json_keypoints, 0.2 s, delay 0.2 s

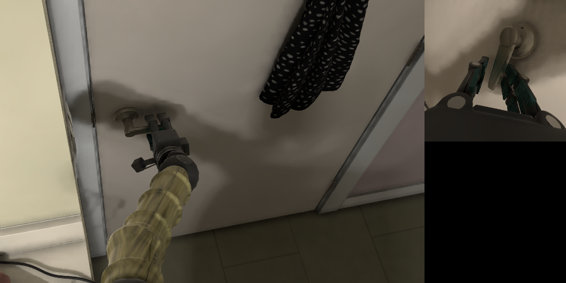R 646 -960 925, 40 -74 -55, 25 -48 84, 38. Camera 469 -205 2240, 3 -50 -87, -96 -24 11
{"arm": {"points": [598.3, -872.1, 990.9, 638.7, -946.4, 900.9, 653.4, -974.5, 949.5]}}

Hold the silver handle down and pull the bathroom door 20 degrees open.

{"arm": {"points": [601.0, -875.7, 987.0, 641.6, -950.6, 897.8, 656.3, -978.3, 946.5]}}
